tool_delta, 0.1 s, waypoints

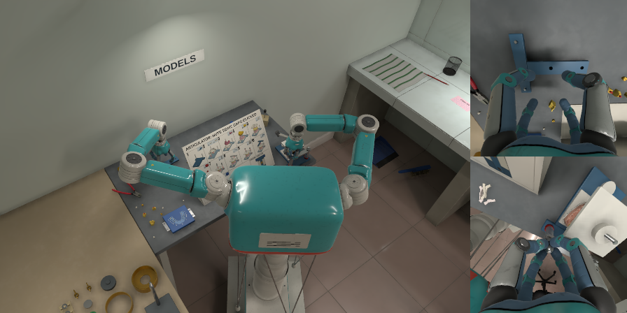R 294 1381 1174, 0 100 -1, 96 0 29, 10, tips 0 -10 121, 12 0 123, 0 14 123, -11 0 122. L -323 1402 1156, 0 100 0, 19 0 98, 58, tips 0 36 123, 36 0 123, 0 -36 124, -36 0 123. Base. Camera 1474, 1 77 64, 100 -2 0

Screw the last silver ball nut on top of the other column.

R502503501500500497492t500499500i501500500m500501500r499500500 L500501500500500499501t500501500i500500500m500500500r500500500 B500500501
